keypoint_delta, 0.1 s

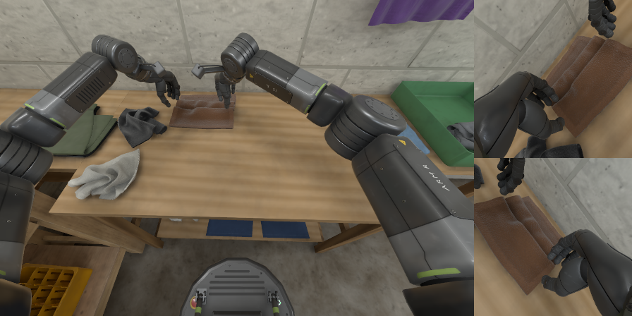R -44 385 529, 0 100 1, -36 -1 93, 29, tips 15 25 125, 21 69 125, 4 69 126, -13 70 122, -28 72 109. L -235 386 538, 1 100 1, -37 1 -93, 30, tips 15 -25 124, 21 -69 125, 4 -69 125, -12 -70 121, -27 -72 109. Base. Head 0 46. Camera 1272, 0 81 59, 100 0 0

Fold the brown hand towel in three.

R498523502497499505501499496t500500500i500500500m500500500r500500500l500500500 L500522502498500496501500504t500499500i500500500m500500500r500500500l500500500 B500500500 E499500
